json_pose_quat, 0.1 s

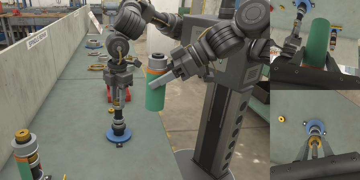R 594 -14 983, 0 0 -100, -21 98 0, 36. L 568 158 1126, 63 -52 -58, 63 77 0, 57. Base. Camera 909 569 1353, -50 -75 -44, -84 55 2
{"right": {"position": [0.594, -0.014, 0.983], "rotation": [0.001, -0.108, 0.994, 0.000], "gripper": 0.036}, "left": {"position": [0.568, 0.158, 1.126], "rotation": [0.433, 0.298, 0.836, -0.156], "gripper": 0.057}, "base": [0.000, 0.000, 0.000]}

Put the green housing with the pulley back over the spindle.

{"right": {"position": [0.592, -0.014, 0.984], "rotation": [0.001, -0.100, 0.995, 0.000], "gripper": 0.027}, "left": {"position": [0.565, 0.158, 1.130], "rotation": [0.435, 0.298, 0.835, -0.157], "gripper": 0.047}}
